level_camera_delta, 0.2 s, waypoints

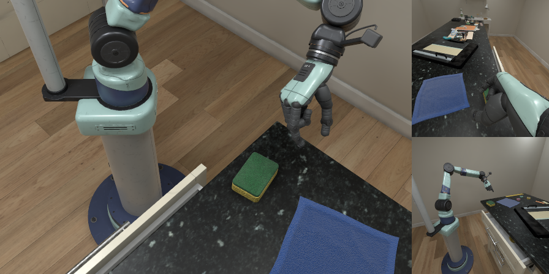R 210 642 489, 25 84 -48, -89 0 -46, 26, tips 15 19 125, 15 75 125, 6 44 75, -10 40 66, -21 39 60. Camera 1691, 1 80 60, 100 -1 0

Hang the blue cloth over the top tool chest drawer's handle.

R500540450489512495501t500500500i500500500m500500500r500500500l500500501
